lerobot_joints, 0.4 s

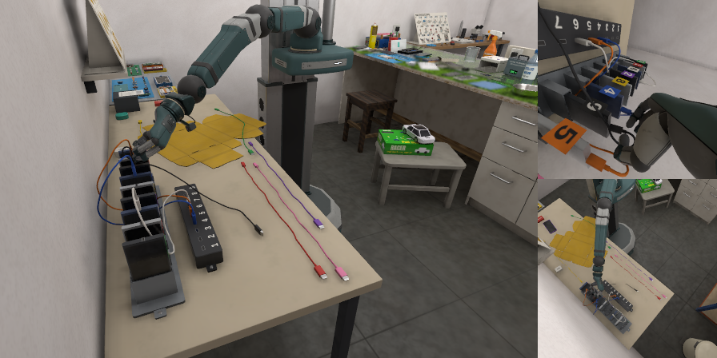R joints 54 78 41 -5 -74, 545 -725 184, -8 -87 -48, 100 -7 -4, 7, tips 18 31 107, 18 63 108, 6 44 74. Torso joints 685. Base. Camera 1353 -689 556, -79 32 -51, 38 93 0
{"j1.pos": 54.4, "j2.pos": 78.2, "j3.pos": 40.7, "j4.pos": -4.8, "j5.pos": -74.0, "grip.pos": 7, "thumb_x.pos": 17.6, "thumb_y.pos": 31.5, "thumb_z.pos": 106.5, "index_x.pos": 17.8, "index_y.pos": 62.9, "index_z.pos": 107.6, "middle_x.pos": 6.4, "middle_y.pos": 43.6, "middle_z.pos": 74.3, "t1.pos": 685.2, "forward.pos": 0.0, "left.pos": 0.0, "turn_left.pos": 0.0}

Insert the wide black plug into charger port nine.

{"j1.pos": 52.0, "j2.pos": 63.8, "j3.pos": 66.8, "j4.pos": -14.5, "j5.pos": -66.9, "grip.pos": 7, "thumb_x.pos": 17.4, "thumb_y.pos": 31.1, "thumb_z.pos": 106.5, "index_x.pos": 17.7, "index_y.pos": 63.0, "index_z.pos": 107.7, "middle_x.pos": 6.4, "middle_y.pos": 44.0, "middle_z.pos": 74.5, "t1.pos": 685.2, "forward.pos": -0.1, "left.pos": 0.0, "turn_left.pos": 0.0}
